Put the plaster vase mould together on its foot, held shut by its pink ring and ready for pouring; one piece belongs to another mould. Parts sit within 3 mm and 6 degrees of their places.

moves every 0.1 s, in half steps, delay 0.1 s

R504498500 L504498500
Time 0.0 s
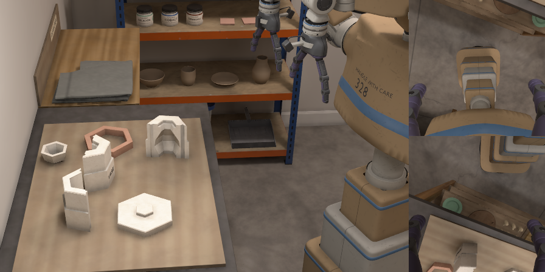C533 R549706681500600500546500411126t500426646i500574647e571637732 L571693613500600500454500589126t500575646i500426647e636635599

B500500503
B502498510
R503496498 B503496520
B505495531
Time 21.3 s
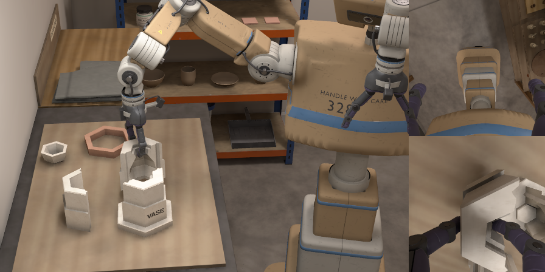C533 R457741606500600501549501413030t500477645i500524646e488655650 L606693564500600500401500516126t500575646i500426647e655635608

R485492453498484501500
R491492475497490502500
R499490494497496502500
hold
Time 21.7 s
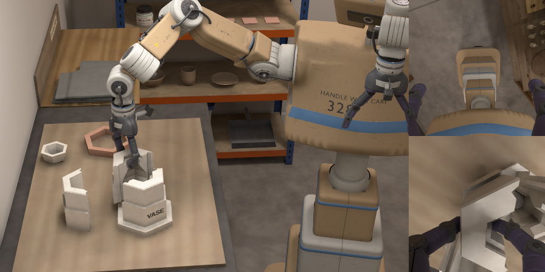C533 R453741594500600501560501420030t500477645i500524646e489656637 L606693564500600500401500516126t500575646i500426647e655635608

hold
hold
hold
R511502491
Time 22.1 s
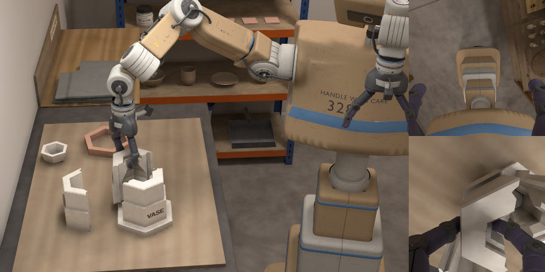C533 R453741594499600500560500420030t500477645i500524646e489656637 L606693564500600500401500516126t500575646i500426647e655635608

R521510480498500501500
R528516473499500503500
R531514471
R526508474498500501500
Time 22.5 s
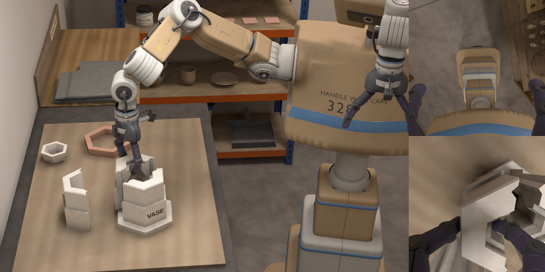C533 R456744590498600500560501420030t500477645i500524646e489657636 L606693564500600500401500516126t500575646i500426647e655635608

R518502484
R511498491
R510498494
R508498495
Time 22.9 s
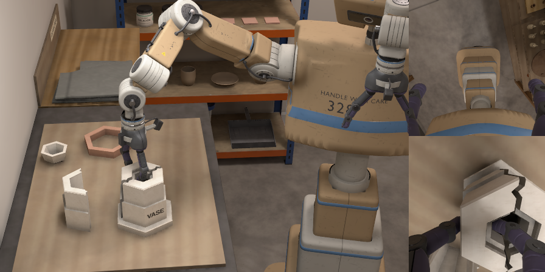C533 R459746586498600500560501420030t500477645i500524646e489658633 L606693564500600500401500516126t500575646i500426647e655635608

R506500499
hold
hold
hold
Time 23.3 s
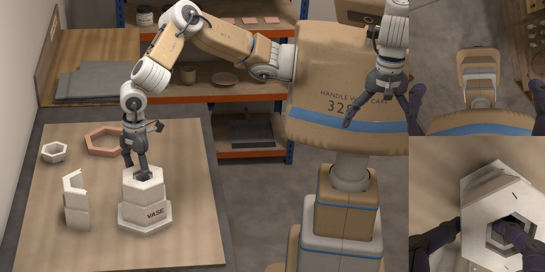C533 R460747585498600499560501420030t500478645i500524646e489658632 L606693564500600500401500516126t500575646i500426647e655635608

R502498503t500520493i500468486
Rt500507498i500488497
R502496503t500499500i500501500
Rt500497500i500503500
R502494503t500495500i500504500
R502492503
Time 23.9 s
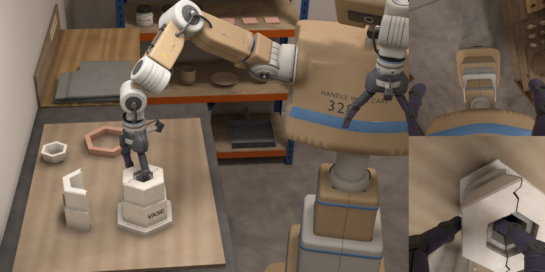C533 R460747585498600499560501420036t500475645i500528647e489658632 L606693564500600500401500516126t500575646i500426647e654635608

R504480502
R504464502
R504450502
R504444502502500499500t500499501
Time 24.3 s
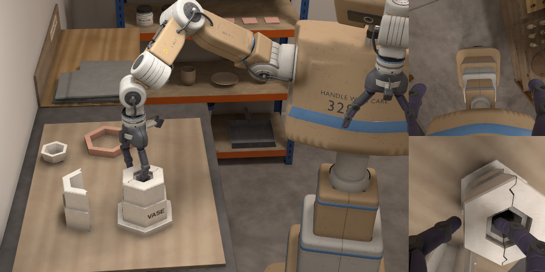C533 R460743585498600499560501420041t500472645i500530647e490656633 L606693564500600500401500516126t500575646i500426647e654635608

R503450501501500497500
R503462501501500497500t500498501
R502478503t500499500
R502490503502500499500
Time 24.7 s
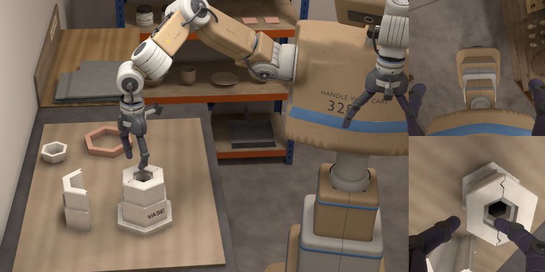C533 R460734585500600500560500420042t500471646i500530647e494652632 L606693564500600500401500516126t500575646i500426647e654635608

hold
hold
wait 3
R505498504
hold
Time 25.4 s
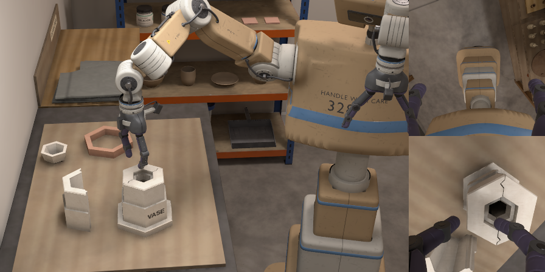C533 R460733585500600500560500420043t500470646i500530647e494652631 L606693564500600500401500516126t500575646i500426647e654635608

hold
hold
Rt500496501i500504501
Rt500477502i500522502
Rt500452496i500549496
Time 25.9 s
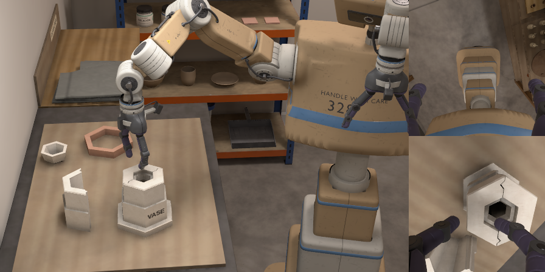C533 R460734585500600500560500420046t500468647i500531647e494652631 L606693564500600500401500516126t500575646i500426647e654635608

Rt500440484i500559486
Rt500450479i500552481
Ri500533482
Rt500488491
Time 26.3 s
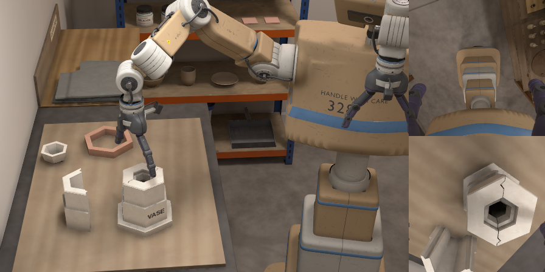C533 R460734585500600500560500420126t500407634i500592636e494652631 L606693564500600500401500516126t500575646i500426647e654635608

Rt500495495i500506495
hold
Rt500499497
R501496509t500508506i500489506
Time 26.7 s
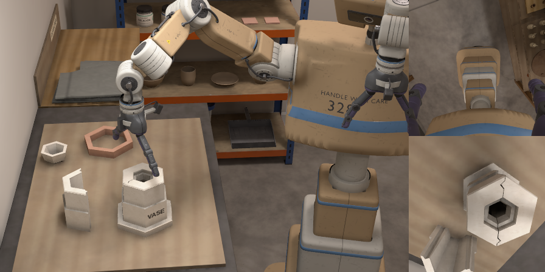C533 R460734585500600500560500420126t500400628i500602629e494652631 L606693564500600500401500516126t500575646i500426647e654635608

R498498527500498500500t500512510i500487508
R493498549i500487508
R486496572500496500500t500504503i500496502
R481496587500494500500t500506503i500486507
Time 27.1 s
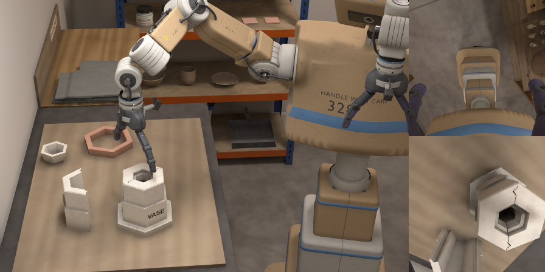C533 R459734592500600500561500421126t500411637i500590636e493652636 L606693564500600500401500516126t500575646i500426647e654635608

R481496597500492500500t500501501i500497502
R479498603500492500500t500509505i500485507
R479498605501494502500t500518508i500472509
R477500606503494501500t500499499i500502499
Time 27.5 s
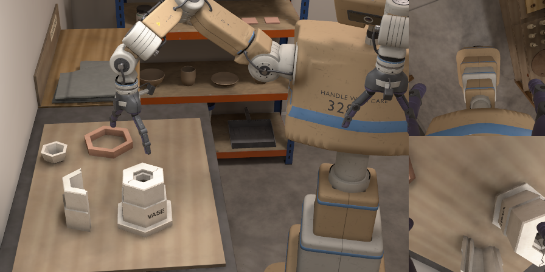C533 R453734612500600499565499424126t500416640i500580641e490652652 L606693564500600500401500516126t500575646i500426647e654635608

R473508604503492501500t500500501i500505500
R470518599503492501500t500490496i500518494
R465530595501494502500
R462540590501494502500
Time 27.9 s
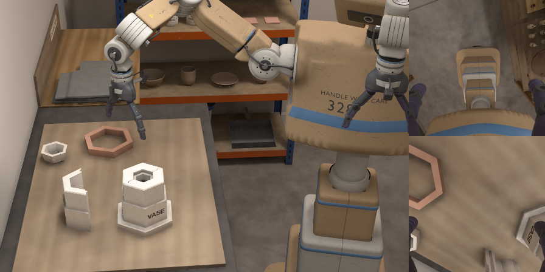C533 R447737632500600500569499427126t500417641i500582642e490653666 L606693564500600500401500516126t500575646i500426647e654635608

R460550584501494502500i500502499
R458556580503492501500
R457558579501492502500
R461554574501494502500
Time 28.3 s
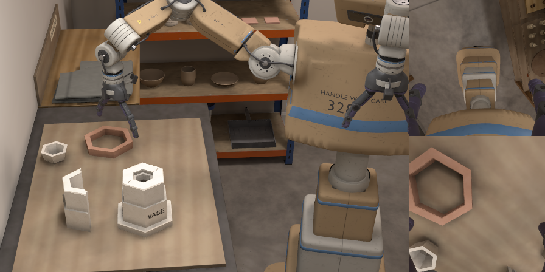C533 R438748650501600500572499431126t500415639i500585640e487659672 L606693564500600500401500516126t500575646i500426647e654635608

R465550569501494502500
R469542560
R477532545501496502500
R484520531
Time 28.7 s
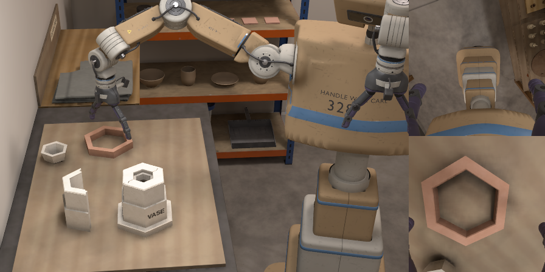C533 R430759663501600500575499434126t500415639i500585640e484667673 L606693564500600500401500516126t500575646i500426647e655635608

R495506515
hold
hold
hold
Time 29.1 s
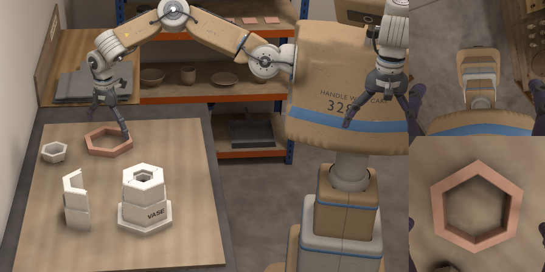C533 R429761666500600500575500434126t500415639i500585640e482670673 L606693564500600500401500516126t500575646i500426647e655635608

hold
R503498501
R502498499
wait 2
R504496502
